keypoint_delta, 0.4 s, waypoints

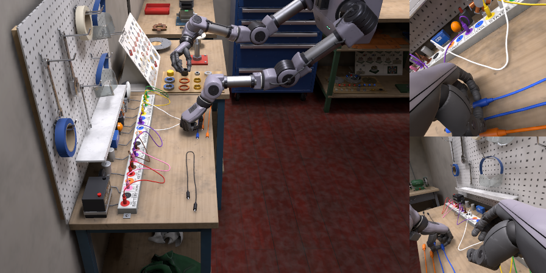R -87 823 1758, 27 71 -65, -80 -21 -56, 22, tips 15 28 124, 22 66 125, 5 66 125, -11 40 66, -27 38 59. L -50 1002 1523, 9 100 0, 97 -9 24, 2, tips 15 -33 108, 22 -57 109, 5 -43 74, -11 -40 66, -27 -37 60. Base. Camera 1000, 0 56 83, 100 0 0

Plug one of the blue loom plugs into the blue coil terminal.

R500500500500500500500500500t500499500i500500500m500500500r500500500l501500500 L500477500496501499505500501t501492497i500505497m500500495r500500495l500500497 B500500500
